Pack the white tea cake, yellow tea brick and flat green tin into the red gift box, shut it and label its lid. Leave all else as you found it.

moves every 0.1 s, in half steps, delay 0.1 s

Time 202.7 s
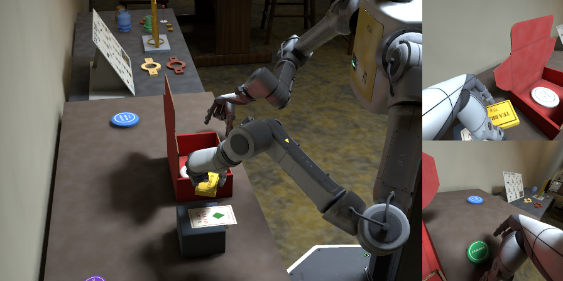C531 R509729647468591475440500580063t510497634i516605636m507547580r489544571e582689717 L501704535503592539600500491034t512490634i517428636m507452568r489454560e594691470

L520514600500490498500t502480498
L505516602500492498500t502481498
L495516602500492500500t502481498
L487514600500492500500t502481498
L479514598502494500500t502480498
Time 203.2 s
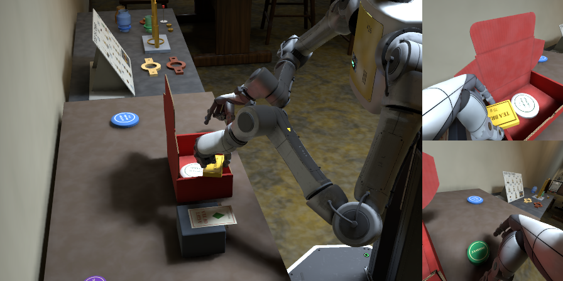C531 R509729647468591475440500580063t510497634i516605636m507547580r489544571e582689716 L502709565500592539600499501034t512490634i517428636m507452568r489454560e585705493

L473514596502496500500t502480499
L473514590500496500500t502481499
L474510578500496500500t502481498
L481506557500496500500t502480498
L490504532
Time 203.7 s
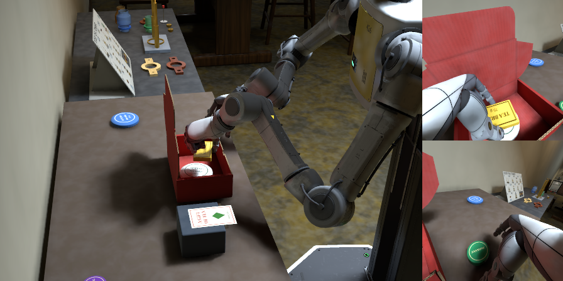C531 R509729648468591475440500580063t510497634i516605636m507547580r489544571e582689717 L495712587499592539600499504034t512490634i517428636m507452568r489454560e576708510

L495500513501498502500t502481498
hold
hold
L503498497
hold
hold
